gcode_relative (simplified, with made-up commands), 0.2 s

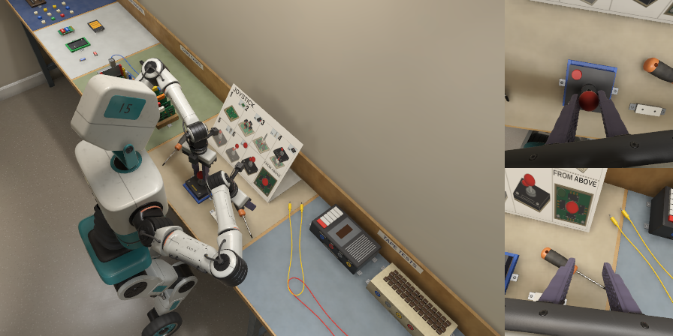R 403 -236 132, 47 1 -88, 18 -98 8, 50. L 331 -12 94, 0 0 -100, 40 -92 0, 33. Base. Camera -99 -915 1483, 36 48 -80, 83 -55 5

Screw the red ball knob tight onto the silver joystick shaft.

T2 G91 G1 X-0.8 Y0.5 Z0.0 A0.0 B-0.1 C-23.4 S26.0
